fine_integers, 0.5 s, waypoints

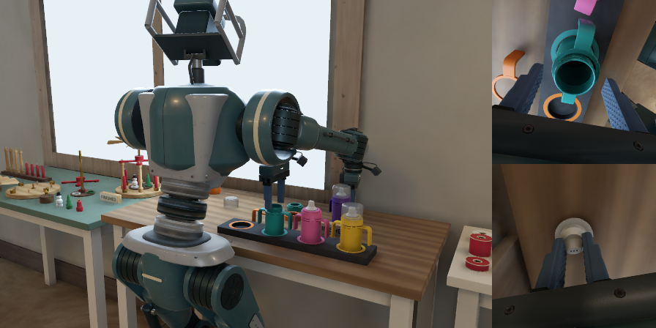R 627 -226 36, 0 0 -100, -98 -21 0, 20. L 258 -107 117, 1 -1 -100, -100 0 -1, 69. Base. Camera -850 -695 483, 83 52 -19, 53 -85 0
62651,-22642,3642,-24430,19703,58,1987,25822,-10672,11694,22186,-22229,224,6903,0,0,0

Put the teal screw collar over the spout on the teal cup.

62551,-22644,4794,-24418,19713,51,727,37099,-7896,12098,22279,-22161,141,8203,-1,-17,0
